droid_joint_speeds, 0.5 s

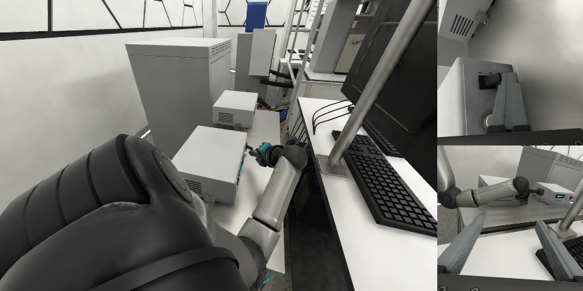R joints 46 31 -31 75 -55 90 -83, 424 -38 955, -25 95 -17, 95 27 15, 80. L joints 22 -7 23 100 -58 -79 165, 414 446 812, 15 81 -57, 38 -58 -72, 0. Torso joints 163. Camera 53 76 1226, 39 70 -60, 87 -49 0

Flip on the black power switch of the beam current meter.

[0.00, 0.00, 0.00, 0.00, 0.00, 0.00, 0.00, 0.00, 0.04, 0.00, 0.00, 0.05, -0.01, -0.05, -0.08, 1.00, 0.000]
